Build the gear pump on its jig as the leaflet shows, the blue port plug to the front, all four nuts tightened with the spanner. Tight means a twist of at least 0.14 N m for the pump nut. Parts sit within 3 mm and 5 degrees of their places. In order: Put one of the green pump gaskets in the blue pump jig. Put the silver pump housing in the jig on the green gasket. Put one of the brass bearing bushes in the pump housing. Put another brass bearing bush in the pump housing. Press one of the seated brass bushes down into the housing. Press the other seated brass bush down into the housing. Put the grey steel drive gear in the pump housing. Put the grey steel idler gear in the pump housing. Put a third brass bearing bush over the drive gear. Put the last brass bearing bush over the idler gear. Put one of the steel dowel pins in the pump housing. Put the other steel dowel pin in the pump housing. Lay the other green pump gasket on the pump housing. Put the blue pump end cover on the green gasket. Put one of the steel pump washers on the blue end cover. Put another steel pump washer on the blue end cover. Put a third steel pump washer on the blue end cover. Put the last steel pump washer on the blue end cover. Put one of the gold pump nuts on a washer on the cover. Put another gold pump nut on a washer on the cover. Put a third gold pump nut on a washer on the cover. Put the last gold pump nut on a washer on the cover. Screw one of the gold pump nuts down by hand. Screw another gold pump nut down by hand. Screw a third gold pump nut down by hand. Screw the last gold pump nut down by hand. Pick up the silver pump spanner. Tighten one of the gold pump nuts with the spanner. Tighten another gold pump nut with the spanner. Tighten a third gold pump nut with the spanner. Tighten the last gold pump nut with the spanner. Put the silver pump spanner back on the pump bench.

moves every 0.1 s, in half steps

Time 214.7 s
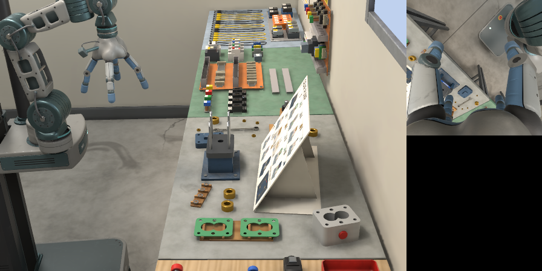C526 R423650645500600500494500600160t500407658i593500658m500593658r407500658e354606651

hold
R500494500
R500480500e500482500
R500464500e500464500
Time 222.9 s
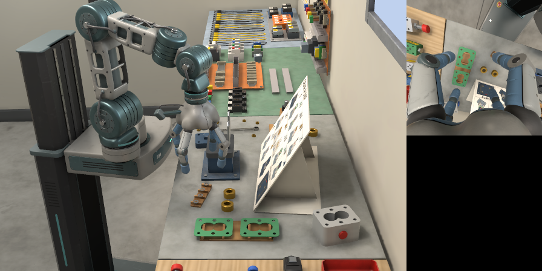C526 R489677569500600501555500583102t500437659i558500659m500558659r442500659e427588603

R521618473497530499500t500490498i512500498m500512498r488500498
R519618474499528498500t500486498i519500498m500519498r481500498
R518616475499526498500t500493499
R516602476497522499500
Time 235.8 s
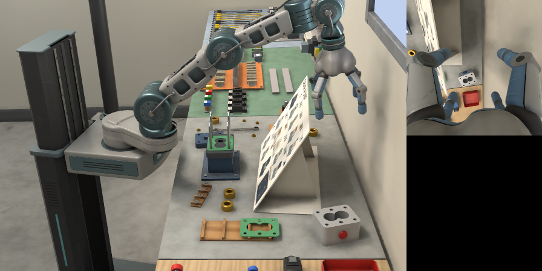C526 R584652592514599500560491421134t500423658i576500658m500576657r424500657e509614606

R510564417497514499500
R499570422499514503500
R494574431500514504500
R495578437501510506500
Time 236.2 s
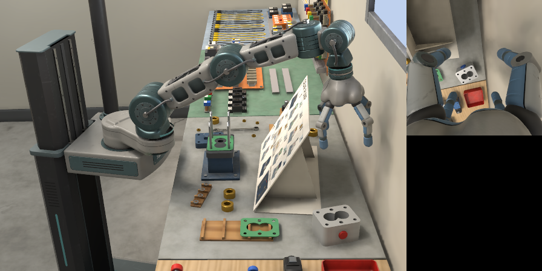C526 R584667575512599498552492415134t500423658i576500658m500576657r424500657e511622598

R496580445500502504500
R499582452497496503500
R498580455497486503500
R496574460498478505500
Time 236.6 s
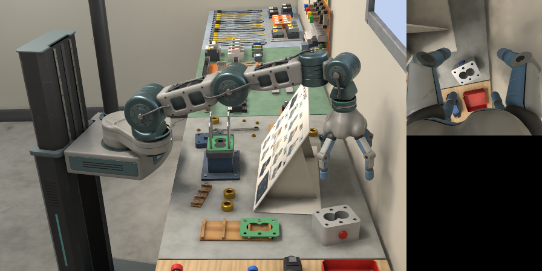C526 R584684564509600498555493417134t500423658i576500658m500576657r424500657e513635591

R493566464498474505500
R487556469498472505500
R480546474500472504500e486518473
R479540476501472506500
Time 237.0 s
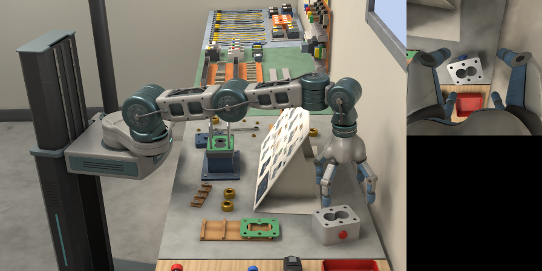C526 R581697557505600498571495430134t500423658i576500658m500576657r424500657e512642586

R477536477502472506500e488498477
R478534479502472506500e489490481
R479526481502476504500
R486520487502482504500
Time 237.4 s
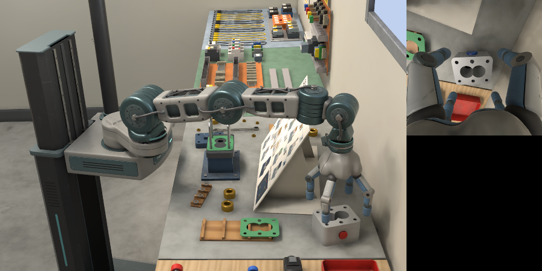C526 R576704553501600500584499446134t500423658i576500658m500576657r424500657e509641582

R491510495
hold
R500498500500500500500
R500500500
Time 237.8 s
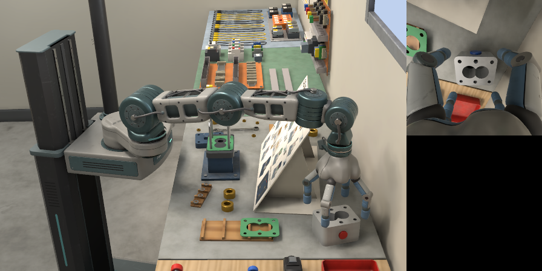C526 R575705552500600500586500449134t500423658i576500658m500576657r424500657e509642581

hold
R500502500
R502512499500502500500
R504524500
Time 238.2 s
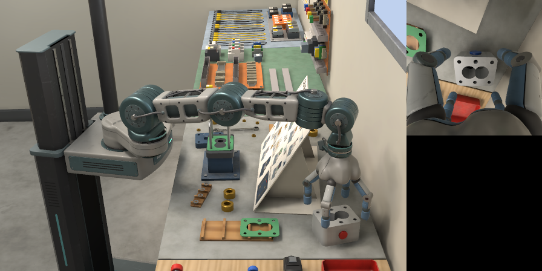C526 R575706552500600500586500448134t500423658i576500658m500576657r424500657e510642581

R504534500500504500500
R503540501
R500534500
R502522499
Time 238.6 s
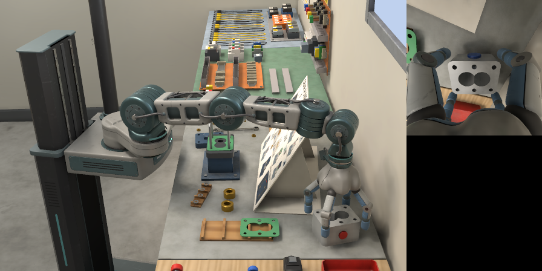C526 R576714552500600500585500447134t500423658i576500658m500576657r424500657e510645581

R500510500
hold
R500500500
hold
Rt500507500i494500500m500492500r507500500
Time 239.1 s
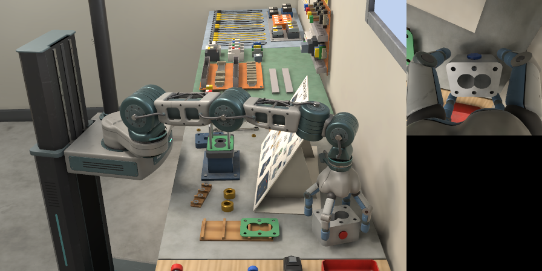C526 R576715552500600500585500447134t500423658i576500658m500576657r424500657e510646581

Rt500512500i489500500m500487500r512500500
Rt500512500i489500500m500487500r512500500
Rt500505500i490500500m500495500r505500500
Rt500501500i501500500m500499500
Rt500514500i480500499m500478499r522500499
Rt500528497i460500494m500458493r542500494
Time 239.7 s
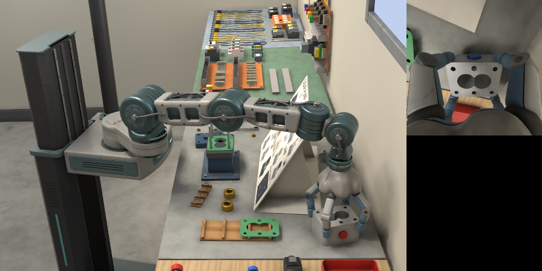C526 R576715552500600500585500447111t500435657i565500658m500565657r435500658e510646581

Rt500537493i446500486m500445485r554500486
Ri448500486m500447485
Rt500534494i450500488m500449487r550500487
Rt500531495i454500490m500453489r546500489
Rt500529496i457500491m500456490r543500491
Rt500527496i459500492m500458491r541500492
R500496500t500526497i461500493m500460492r539500493
R497482499t500525497i462500494m500461493r538500493
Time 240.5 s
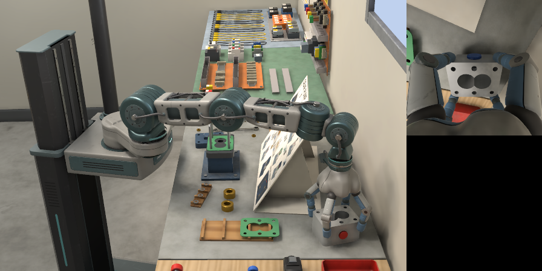C526 R576715552500600500585500447111t500435657i565500658m500565657r435500658e510646581

R494468492500502500500i463500494e494490496
R483462477501506497500e485486480
R472460464505508496500r537500494e473478463
R465462459507506497500m500462493e469470459
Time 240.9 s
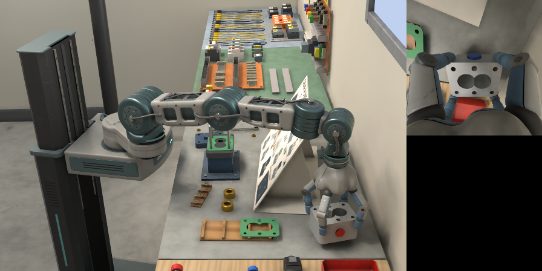C526 R572709547502600502583500444111t500435657i565500658m500565657r435500658e507644578

R457462460507504497500t500524498e464458461
R443456468507496497500e447446464
R423450478506488498500e428440470
R409438500506478498500
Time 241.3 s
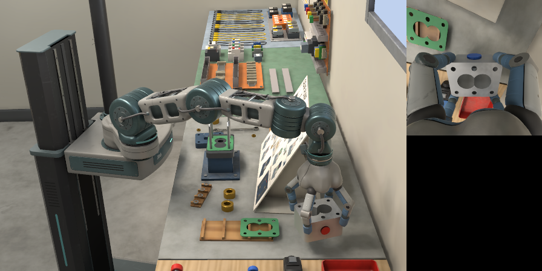C526 R559701541503600506585501448111t500435657i565500658m500565657r435500658e496634570

R402436525506468498500
R405436543503464497500
R411442556502462499500
R418446563500464500500t500525497m500461493r538500493
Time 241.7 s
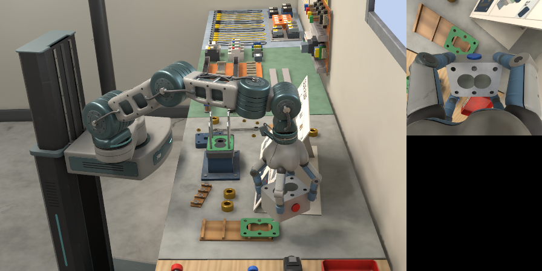C526 R540689550503600508596500472111t500435657i565500658m500565657r435500658e475622571

R425450569500466500500
R431454573500466500500
R437456577498468501500
R444460583498470501500
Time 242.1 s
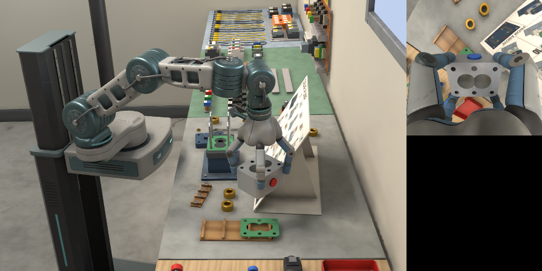C526 R526680565502600507600499495111t500435657i565500658m500565657r435500658e459616580

R449462589500470500500e452478545
R454464596500468500500e456476549
R457466603498466501500r537500494e458478559
R459468613498466501500e463478561
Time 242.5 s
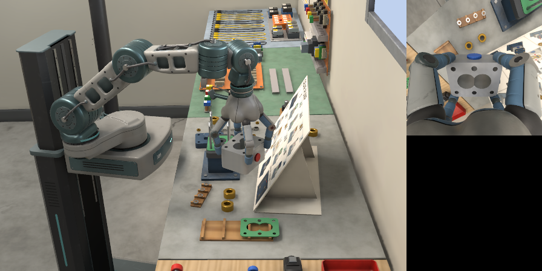C526 R516674586500600505598499519111t500435657i565500658m500565657r435500658e449613592

R463470618500468500500
R468474618500468500500
R471474619498468501500
R471474621497470499500e484492559
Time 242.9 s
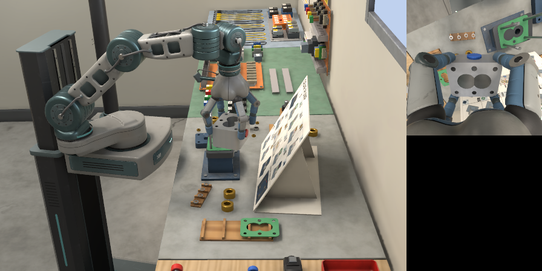C526 R510669611500600503591499541111t500435657i565500658m500565657r435500658e443610606

R473476620497472499500e506496539
R477482614498474501500e523494523
R482484606499476503500e528490519
R481484602499478503500e532492519
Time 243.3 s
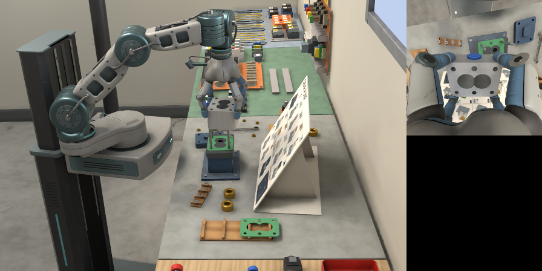C526 R505666635500600501582499557111t500435657i565500658m500565657r435500658e446610614

R482484599498478501500e531490522
R487490582498482501500e527496521
R489494561501486502500e522500515
R493504534501492502500e518506507
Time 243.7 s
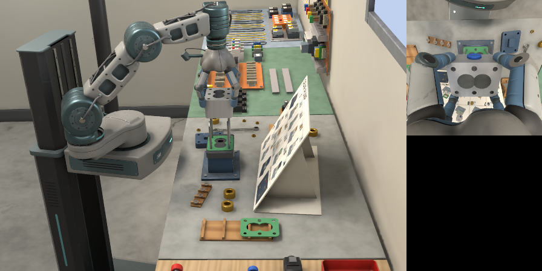C526 R502665650500600500575500566111t500435657i565500658m500565657r435500658e451609619

R497512514e517514504
R499508503e515512500
Re506504499
hold
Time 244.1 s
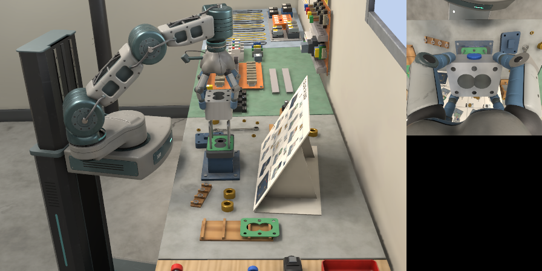C526 R502667651500600500575500566111t500435657i565500658m500565657r435500658e454611619

R498496501
hold
R500498500
hold
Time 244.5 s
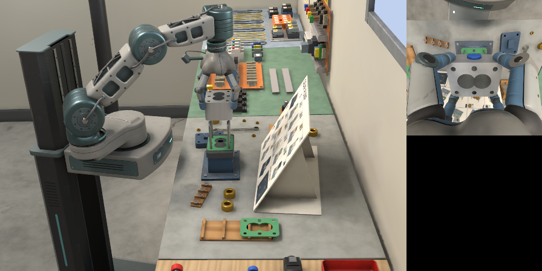C526 R502667651500600500575500566111t500435657i565500658m500565657r435500658e455611619

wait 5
R498496501
hold
hold
hold
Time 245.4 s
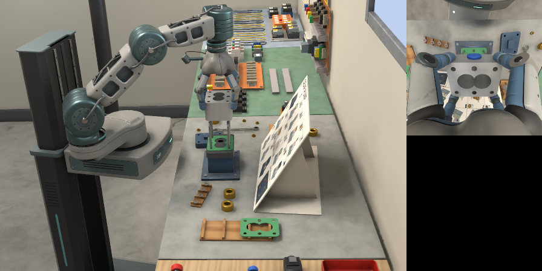C526 R502668651500600500575500566111t500435657i565500658m500565657r435500658e455611619

R497478499e491482493
R497462499e482466488
R497456499
R499462498
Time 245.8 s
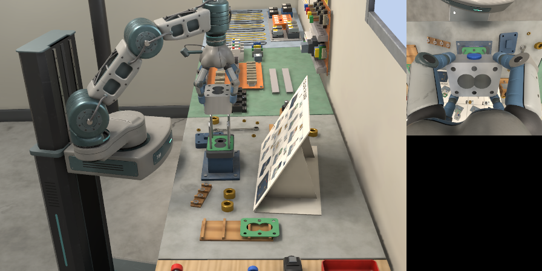C526 R502661651500600500575500566111t500435657i565500658m500565657r435500658e452606618

R502476499
R500488500
hold
hold
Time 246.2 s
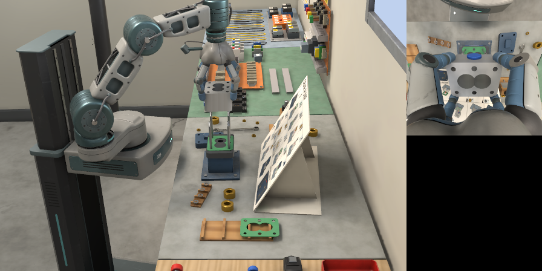C526 R502660651500600500575500566111t500435657i565500658m500565657r435500658e452603616

R499494498501500506500
R499494498500500511500
R502496499501500513500
R501496502502500510500
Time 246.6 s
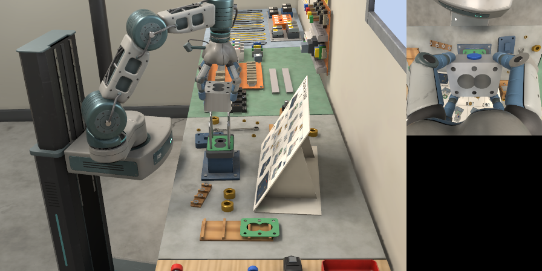C526 R502660651492600501575506566111t500435657i565500658m500565657r435500658e455599614

hold
hold
hold
hold
hold
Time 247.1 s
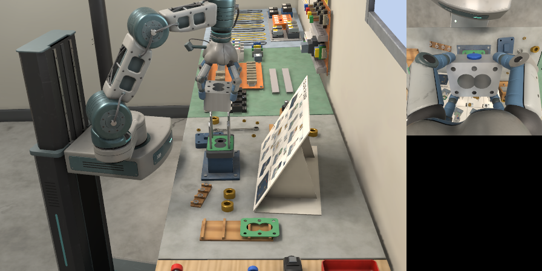C526 R502660651491600501575506566111t500435657i565500658m500565657r435500658e457598613

Re487498499
Re476494499
Re467488499
Re461480495
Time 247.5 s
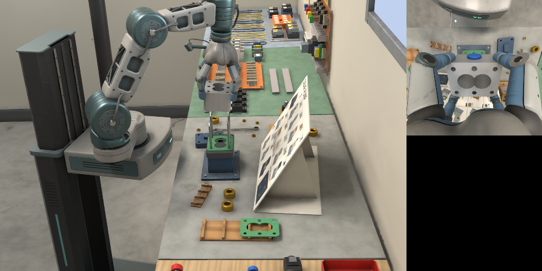C526 R502660651491600501575506566111t500435657i565500658m500565657r435500658e456597613

Re456474493
Rt500525498m501462494r537501494e472476490
Re489480489
Re497480488
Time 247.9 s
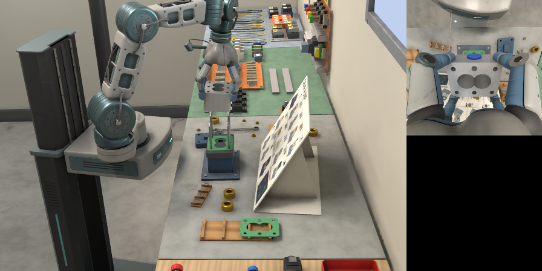C526 R502660651491600501575506566111t500435657i565500658m500565658r435500658e450593611

Ri463501494m501461493r538501494e503480486
Re505482487
hold
Rt500526497i462501493r538501493
